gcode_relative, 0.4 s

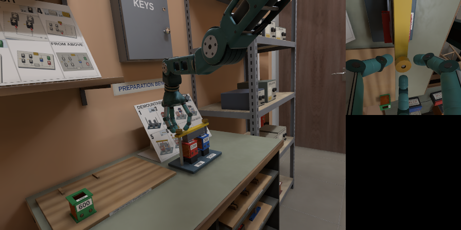R 592 -199 998, -22 15 -97, -81 53 26, 42, tips 0 -30 152, 25 14 152, -25 15 153. Base. Camera 126 383 1203, 63 -75 -20, -78 -62 -11

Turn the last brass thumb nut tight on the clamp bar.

G91 G1 X-1.3 Y-0.1 Z-0.2 A0.0 B0.0 C0.0 S42.4
